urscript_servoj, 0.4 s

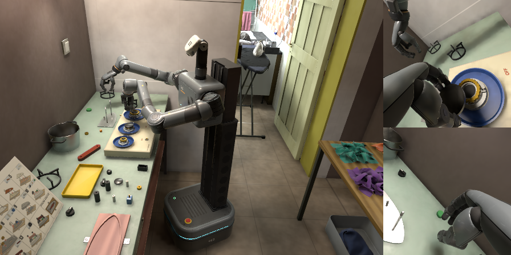R joints -20 66 37 112 67 -73 12, 459 -582 989, 7 -1 -100, 98 -19 7, 22, tips 17 27 124, 25 67 125, 6 66 125, -13 40 67. L joints 74 0 -62 90 63 -67 10, 383 -319 953, 0 -1 -100, -4 100 -1, 60, tips 16 -6 123, 27 -83 125, 6 -82 124, -14 -43 57. Torso joints 598. Base. Camera 770 1313 1762, -40 -77 -50, -90 44 4
servoj([-0.3468, 1.1496, 0.6518, 1.9479, 1.1607, -1.2687, 0.2018]) # right
rq_move(196) # right
set_thumb([0.017, 0.027, 0.124]) # right
set_index([0.025, 0.067, 0.125]) # right
set_middle([0.006, 0.066, 0.125]) # right
set_ring([-0.013, 0.040, 0.067]) # right
servoj([1.2921, -0.0055, -1.0840, 1.5699, 1.1054, -1.1734, 0.1765]) # left
rq_move(95) # left
set_thumb([0.016, -0.006, 0.123]) # left
set_index([0.027, -0.083, 0.125]) # left
set_middle([0.006, -0.082, 0.124]) # left
set_ring([-0.014, -0.043, 0.057]) # left
set_torso([0.598])
set_base([0.000, 0.000, 0.0000])

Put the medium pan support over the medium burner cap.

servoj([-0.3529, 1.1770, 0.6320, 1.8179, 0.9970, -1.2318, 0.4011]) # right
set_thumb([0.017, 0.028, 0.124]) # right
servoj([1.3237, -0.0127, -1.1046, 1.5546, 1.1152, -1.1446, 0.2027]) # left
rq_move(133) # left
set_thumb([0.018, -0.023, 0.122]) # left
set_index([0.027, -0.076, 0.124]) # left
set_middle([0.006, -0.073, 0.123]) # left
set_ring([-0.013, -0.043, 0.057]) # left
